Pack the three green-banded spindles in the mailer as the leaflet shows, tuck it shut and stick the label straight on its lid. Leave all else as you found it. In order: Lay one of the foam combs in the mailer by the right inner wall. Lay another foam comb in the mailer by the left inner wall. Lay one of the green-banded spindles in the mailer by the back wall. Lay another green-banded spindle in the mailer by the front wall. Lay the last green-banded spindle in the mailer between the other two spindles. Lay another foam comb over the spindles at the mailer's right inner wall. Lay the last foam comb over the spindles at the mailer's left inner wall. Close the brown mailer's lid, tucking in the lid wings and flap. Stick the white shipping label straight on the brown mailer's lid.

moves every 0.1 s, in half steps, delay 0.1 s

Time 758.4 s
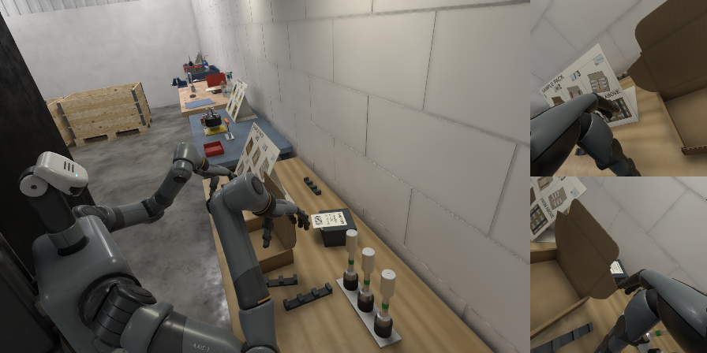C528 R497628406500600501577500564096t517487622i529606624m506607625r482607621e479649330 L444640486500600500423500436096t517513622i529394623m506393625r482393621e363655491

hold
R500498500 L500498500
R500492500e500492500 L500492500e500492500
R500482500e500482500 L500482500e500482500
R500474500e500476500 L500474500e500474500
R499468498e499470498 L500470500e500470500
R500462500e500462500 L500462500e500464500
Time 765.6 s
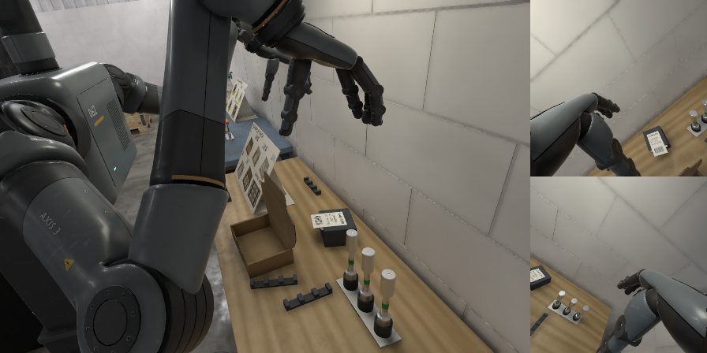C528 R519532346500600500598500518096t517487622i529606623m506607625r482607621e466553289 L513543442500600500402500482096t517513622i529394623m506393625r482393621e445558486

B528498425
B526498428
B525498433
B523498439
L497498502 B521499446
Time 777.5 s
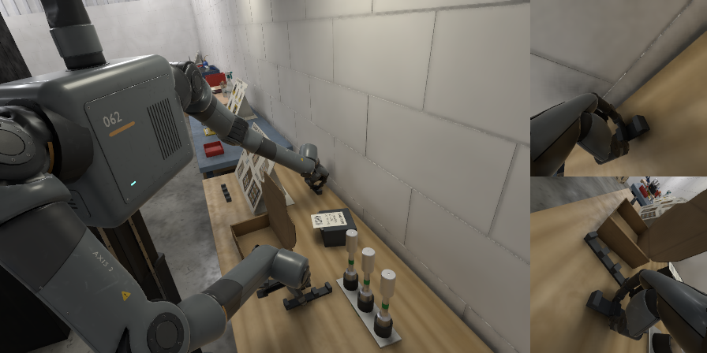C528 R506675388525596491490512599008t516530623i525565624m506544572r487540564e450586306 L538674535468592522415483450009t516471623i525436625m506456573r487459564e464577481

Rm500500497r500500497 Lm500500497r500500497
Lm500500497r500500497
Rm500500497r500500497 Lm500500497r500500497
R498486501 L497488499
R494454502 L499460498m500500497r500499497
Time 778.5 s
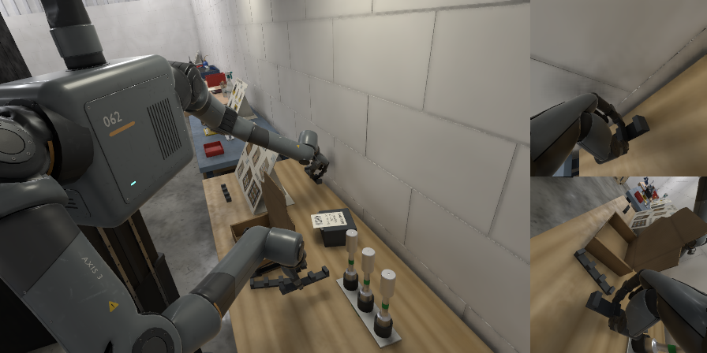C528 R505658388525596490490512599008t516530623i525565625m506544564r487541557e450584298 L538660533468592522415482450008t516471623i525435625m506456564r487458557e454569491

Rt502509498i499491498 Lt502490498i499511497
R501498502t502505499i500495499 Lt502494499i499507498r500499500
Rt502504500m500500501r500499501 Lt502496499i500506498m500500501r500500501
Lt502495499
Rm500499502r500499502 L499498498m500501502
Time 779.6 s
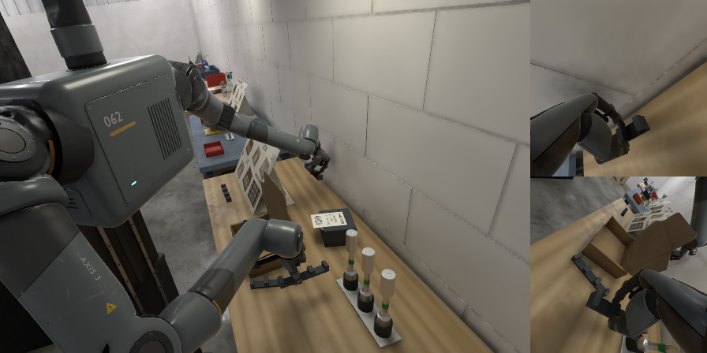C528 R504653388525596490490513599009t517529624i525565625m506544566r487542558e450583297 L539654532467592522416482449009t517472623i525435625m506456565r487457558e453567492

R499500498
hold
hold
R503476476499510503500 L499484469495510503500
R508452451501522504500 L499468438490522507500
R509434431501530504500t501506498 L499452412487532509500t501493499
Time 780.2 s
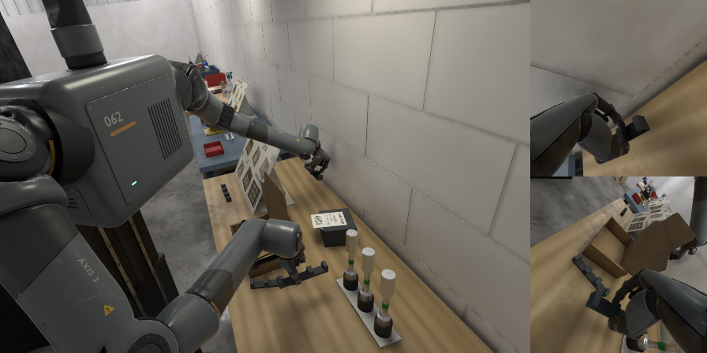C528 R504650386524597489493513599009t517529624i525565625m506544566r487542558e449582295 L539653529467592521414480452009t517472623i525435625m506456565r487457558e452566493

R512422417499534506500t501507498i499493498m500500499 L499444395483540511500t501492498i499507498
R513416415500538507500t501508498i499492498r500501499 L499442390483544511500t502491498i499509498m500499499r500500499
R515416415500538507500t501509498i499490497m500501498 L501444391483546511500t502490497i499510497
R516418417500538507500t502510497i499489496 L500446392482548509500t502489497i499512496e503454519
R516418420498538508500t503512497i499488496r500500499e473472460 L501446393484550508500t502488497i499513496m500500499r500500499
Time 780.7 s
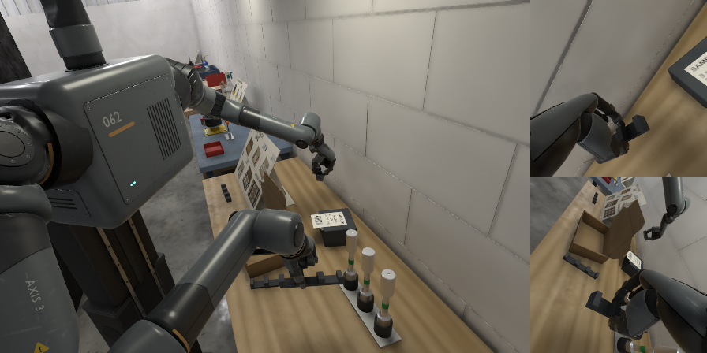C528 R508629364514598484525512596008t516530623i525565625m506544565r486543558e441576280 L539638502467592521406468490009t516471623i525435625m506455565r486457558e447556499

R514426423498534508500 L499446395486552507500
R512436432500530507500 L498446396486552504500t503488497
R510452450501522504500 L497448398488550503500
R506468469499514503500 L496450401488552501500
R503484486t502510497i499491497 L499450405489552498500
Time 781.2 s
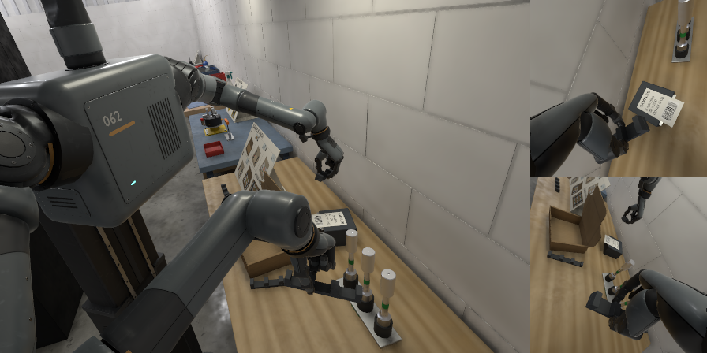C528 R511610345504598482551514585008t516530623i525564624m506545564r486543557e435569270 L539624474474593525414465539009t516470623i525435625m506455564r486457557e450547502

R502496496498502501500t502506499i499495499 L500452406492552498500
Rt502504499i499496499 L498452407493552497500
R500500500m500499501r500500501 L496452408492552496500
L496454411493552493500
Rm500500502 L497456413494550492500
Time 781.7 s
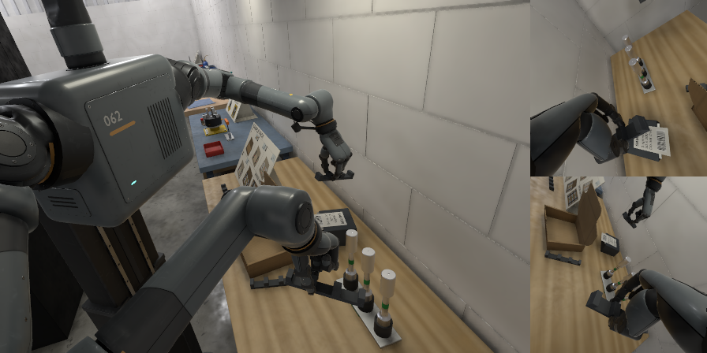C528 R511608344502598481554515583009t517529623i525565625m506545564r486543557e435568270 L539611448490596527443472577009t516470623i525435625m506455564r486457557e458543502

L495456414494550492500
L495456417496550491500
L497458420496550491500
L498460422497548488500
L498466432497542488500
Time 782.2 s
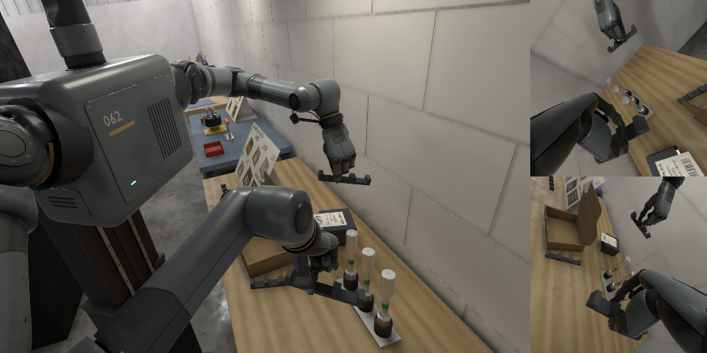C528 R511608344502598481554515583009t517529623i525565625m506545566r486543558e435568269 L539600427509596525480477595009t516470623i525435625m506455564r486457557e469542499

L497470445497536492500
L498478461498526494500
L498486475499516496500
L498494487499508498500t504490498i499511497
L499498496t503494499i499507498
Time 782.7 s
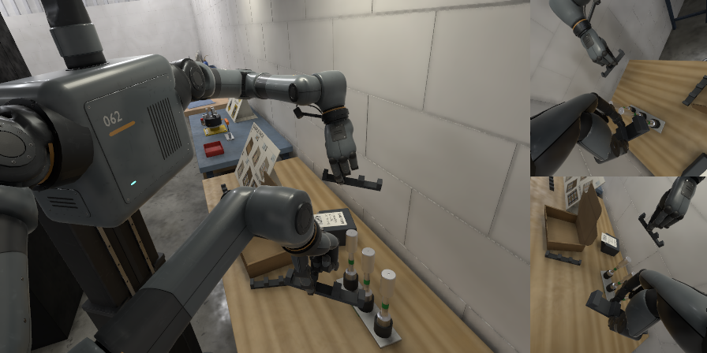C528 R511608343502598481554515583009t517529623i525565625m506545566r486543558e435568270 L539591411526595518512479597009t516470623i525435625m506455564r486457557e478544495

Lt503496499i500506498
Lt502495499m500500501r500500501
hold
Lm500501502r500500502
B499500501
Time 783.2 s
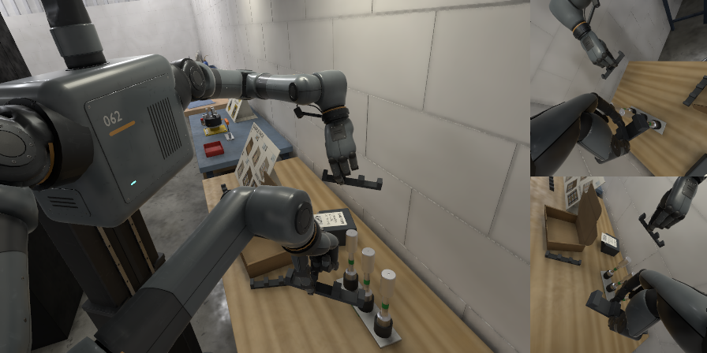C528 R511608344502598481554515583009t517529623i525565625m506545566r486543558e435568270 L539591410526595517513479597010t518472624i525435625m506455564r486457557e478545495

B493500507
B482500520
L493498504 B469499534
R490494507 B458498547
L485494510 B449497556
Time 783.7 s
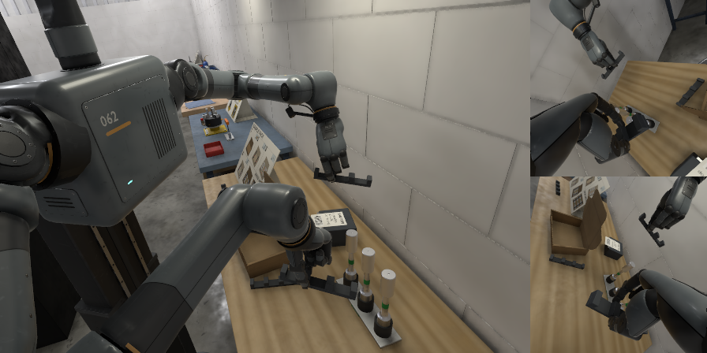C528 R508609350502598482549515586009t517529623i525565625m506545566r486543558e434567273 L532592418524595519508479597010t518472624i525435625m506456566r487457559e465544500

R490496507 B442497561
B439496563
Lt500494499i499505499 B439496564
B442497560
B448497552
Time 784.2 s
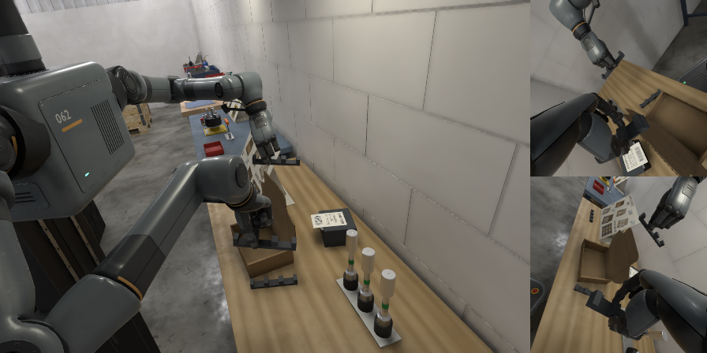C528 R480608381507598482527515595009t517529623i525565625m506545566r486543558e429568288 L487591453520595523484480597010t518472624i525435625m506456566r487457559e404544515

B456498546
B467499535
R508502497 L508502497 B479499520
B492500509
L514504496 B503500511
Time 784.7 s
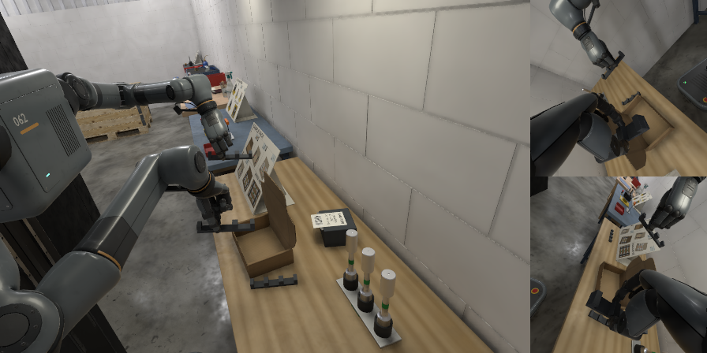C528 R458608396511598484513515598009t517529623i525565625m506545566r486543558e423568296 L454591468517595526470480593009t517471624i525434625m506456566r487457559e362544517

R511504498 B511500526
L507502503 B516500547
R500500507 L498502508 B520501560
B521501563
B520501557
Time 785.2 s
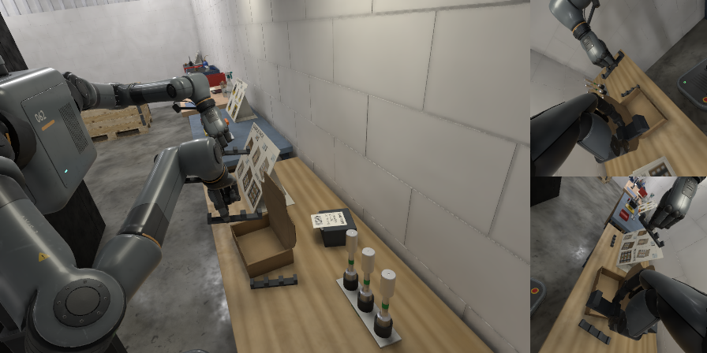C528 R464608409512598486500515599009t517529623i525565625m506545566r486543558e439568306 L451591480512595528459479589009t517471624i525434625m506456566r487457559e353544519

B516500544
B510500527
L500496493
R497498492 L497496492502500499500
hold
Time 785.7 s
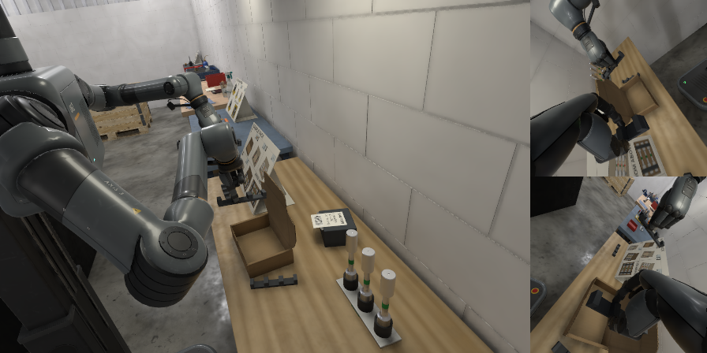C528 R467609427514598487486515598009t517529623i525565625m506545566r486543558e457568322 L444592496508595529446480582009t517471624i525434625m506456566r487457559e342544519

hold
hold
hold
hold
hold
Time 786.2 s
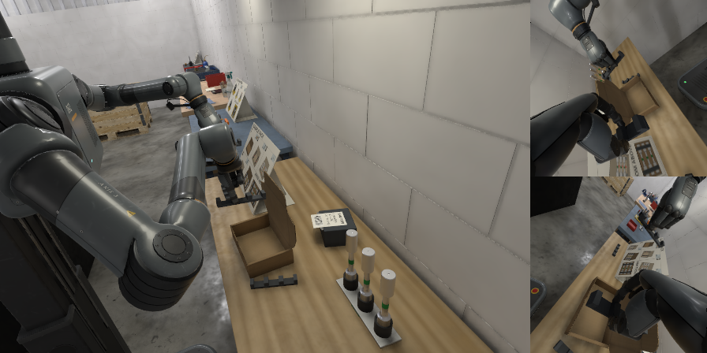C528 R466608426514598487487515598009t517529623i525565625m506545566r486543558e456567321 L444591495509595530447479582009t517471624i525434625m506456566r487457559e342544519

L499498498
hold
R500502500 L500502500
R501510502e500510500 L500510500e500510500
R500524500e500524500 L500524500e500524500
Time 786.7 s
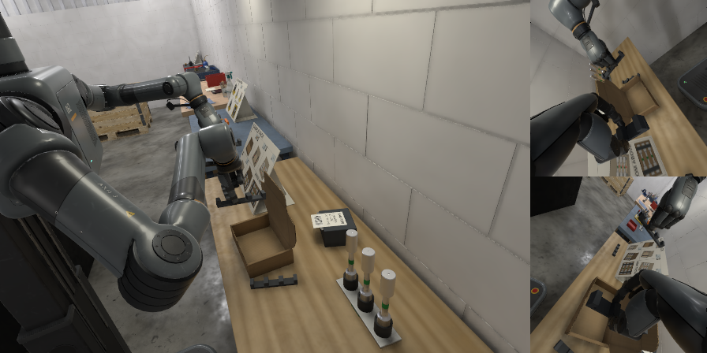C528 R466608426514598487487515598009t517529623i525565625m506545566r486543558e456568320 L444591495509595530447479582009t517471624i525434625m506456566r487457559e342544519

R500536500e500536500 L500536500e500536500
R500544500e500542500 L500544500e500542500
R500554500e497546499 L500554500e499546498
R500548500e497544499 L500550500e499544498
R500540500e500540500 L499540498e500540500
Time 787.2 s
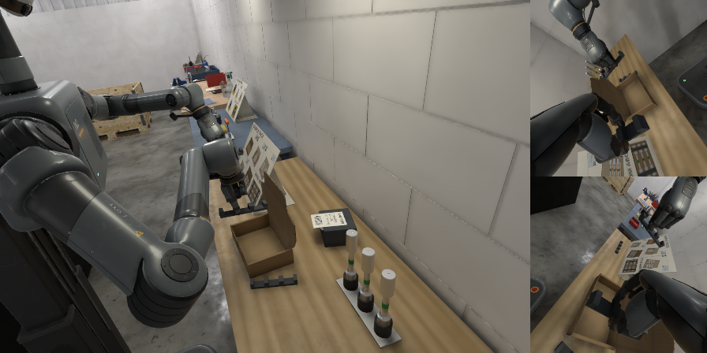C528 R466619426514598487487515598009t517529623i525565625m506545566r486543558e456577321 L444602495509595530447479582009t517471624i525434625m506456566r487457559e342554519

R499538498e500540500 L499538498e500540500
R499540498e500540500 L500540500e500540500
R500538500e500540500 L500538500e500540500
R500538500e500540500 L500536500e500538500
R500540500e500540500 L500540500e500540500
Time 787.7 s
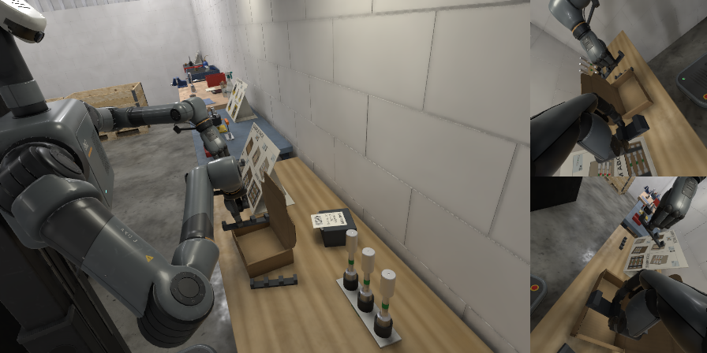C528 R466631426514598487487515598009t517529623i525565625m506545566r486543558e456589321 L444614495509595530447479582009t517471624i525434625m506456566r487457559e342566519

R500538500e500540500 L500540500e500540500
R500536500e500538500 L500538500e500540500
R498536501e500536500 L500536500e500538500
R500532500e503534501 L499530498e500534500
R500520500e504530499 L499520498e499528503
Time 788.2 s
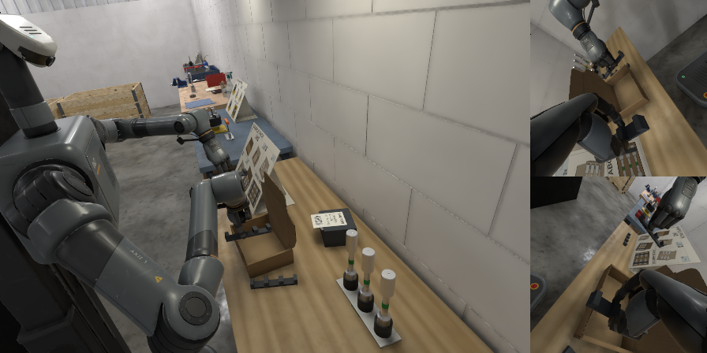C528 R466641426514598487487515598009t517529623i525565625m506545566r486543558e456599321 L444624495509595530447479582009t517471624i525434625m506456566r487457559e342577519

hold
hold
hold
hold
hold
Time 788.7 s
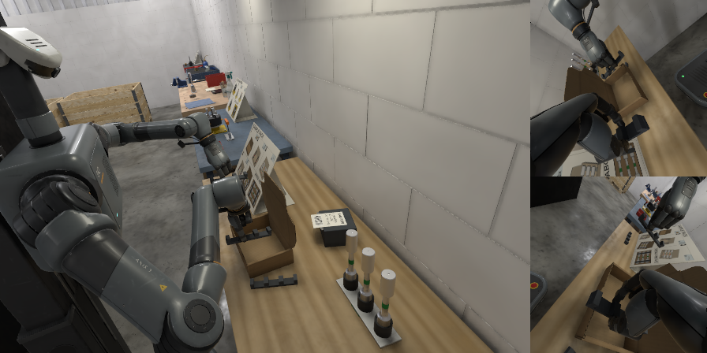C528 R466644426514598487487515598009t517529623i525565625m506545566r486543558e457603321 L444627495509595530447479582009t517471624i525434625m506456566r487457559e342580519

R517522508
R534540515
R531542513
R519534507t500505499i499493498
R508520502t500504499i499494498m500500499
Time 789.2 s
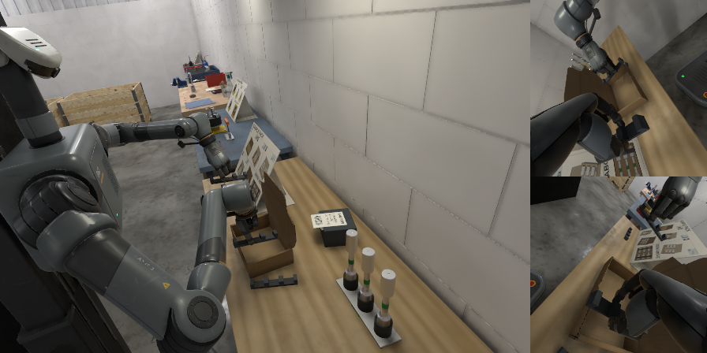C528 R471651429514598487487515598009t517529623i525565625m506545566r486543558e457605323 L444627495509595530447479582009t517471624i525434625m506456566r487457559e342580519

hold
Rr500499501
Rt502505499i500495499m500499501
hold
hold
